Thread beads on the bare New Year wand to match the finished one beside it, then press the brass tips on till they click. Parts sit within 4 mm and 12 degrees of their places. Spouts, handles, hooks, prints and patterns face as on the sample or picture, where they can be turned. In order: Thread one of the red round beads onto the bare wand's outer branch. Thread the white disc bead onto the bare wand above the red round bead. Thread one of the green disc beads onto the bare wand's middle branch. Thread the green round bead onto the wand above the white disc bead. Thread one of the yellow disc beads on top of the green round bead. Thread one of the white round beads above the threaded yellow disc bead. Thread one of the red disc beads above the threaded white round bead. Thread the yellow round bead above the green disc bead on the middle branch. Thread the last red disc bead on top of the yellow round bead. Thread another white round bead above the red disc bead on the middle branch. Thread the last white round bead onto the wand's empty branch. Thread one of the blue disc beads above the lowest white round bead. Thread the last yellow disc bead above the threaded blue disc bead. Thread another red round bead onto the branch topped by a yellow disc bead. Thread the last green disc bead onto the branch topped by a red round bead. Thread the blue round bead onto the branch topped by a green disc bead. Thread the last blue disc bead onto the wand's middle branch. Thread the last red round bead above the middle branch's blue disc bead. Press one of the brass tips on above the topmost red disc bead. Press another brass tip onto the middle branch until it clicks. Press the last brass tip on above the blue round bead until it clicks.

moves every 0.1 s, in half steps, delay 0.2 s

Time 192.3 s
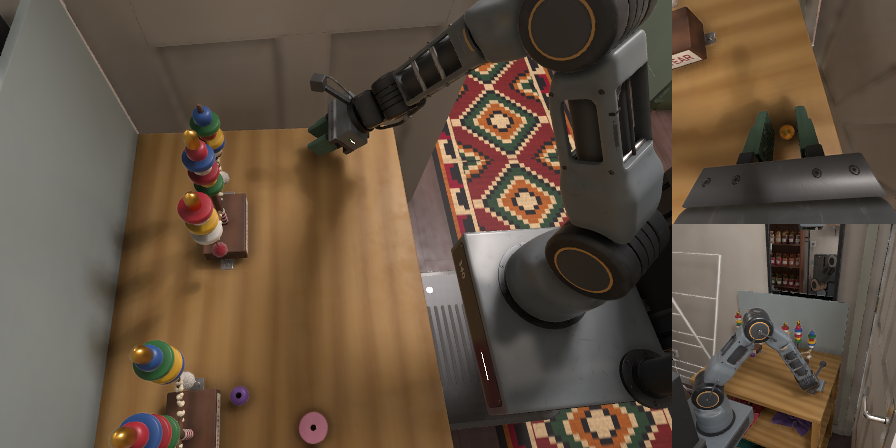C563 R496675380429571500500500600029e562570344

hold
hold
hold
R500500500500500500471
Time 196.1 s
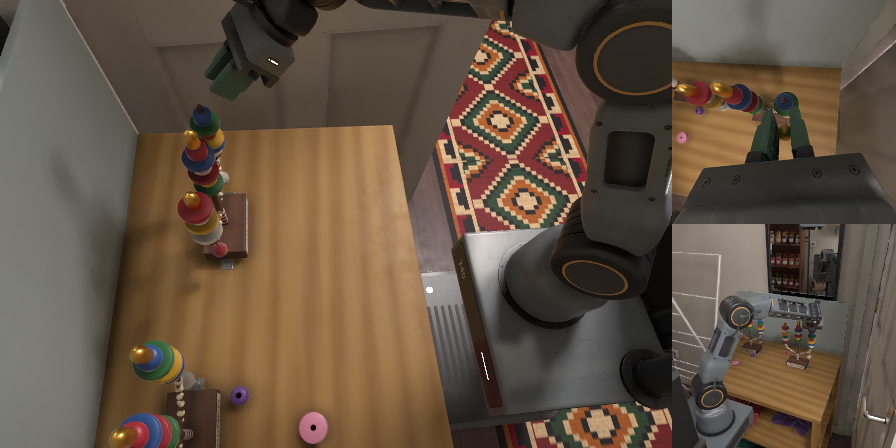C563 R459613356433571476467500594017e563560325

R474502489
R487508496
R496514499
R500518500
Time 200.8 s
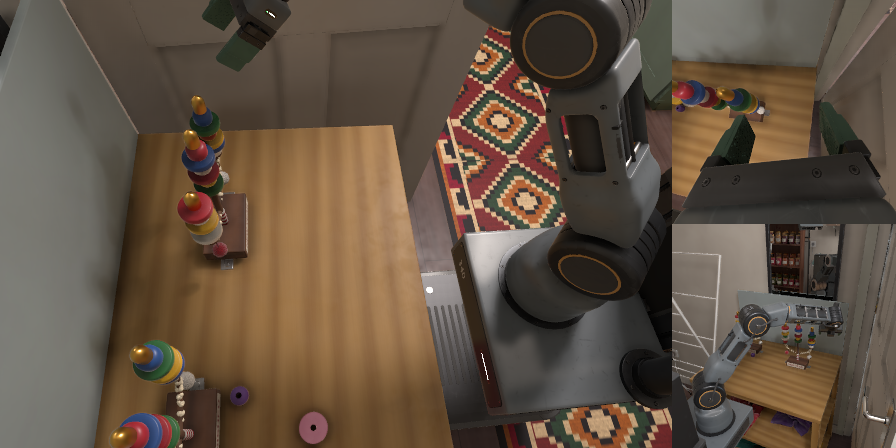C563 R460614379433570476466500594080e558567337

hold
hold
hold
hold
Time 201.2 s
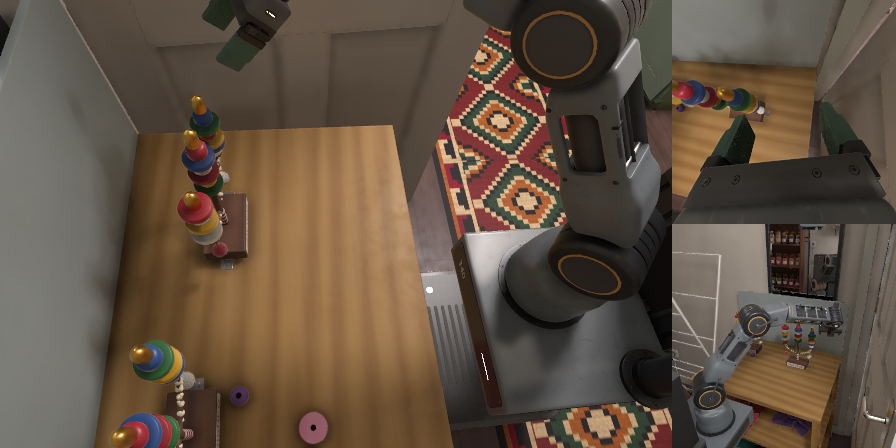C563 R460614379433570476466500594080e558567337

done
